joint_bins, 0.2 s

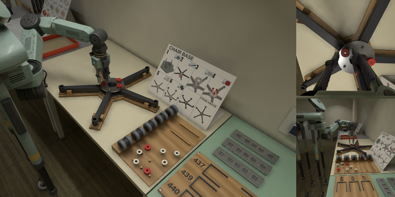R joints -65 112 74 128 63 88 -158, 577 -30 102, 0 0 -100, 100 5 0, 36. Torso joints 531. Base. Camera 40 -884 828, 55 51 -66, 71 -70 6

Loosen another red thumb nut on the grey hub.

133 117 125 126 134 138 175 77 128 128 128 128
